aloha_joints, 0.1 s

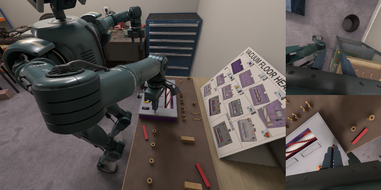R joints 107 37 -112 111 -82 75 -89, 416 -135 89, 0 0 -100, -35 -94 0, 4. L joints 118 95 -100 140 -78 104 -45, 260 346 165, 0 1 -100, 100 0 0, 40. Torso joints 353. Base. Camera 430 -528 507, -13 74 -66, 99 14 -4
[2.054, 1.666, -1.747, 2.435, -1.368, 1.808, -0.779, 0.36, 1.861, 0.646, -1.956, 1.942, -1.431, 1.301, -1.549, 0.04, 0.353, 0.000, 0.000, 0.000]

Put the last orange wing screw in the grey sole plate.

[2.054, 1.665, -1.748, 2.435, -1.369, 1.808, -0.779, 0.36, 1.857, 0.648, -1.958, 1.941, -1.436, 1.298, -1.551, 0.00, 0.353, 0.000, 0.000, 0.000]
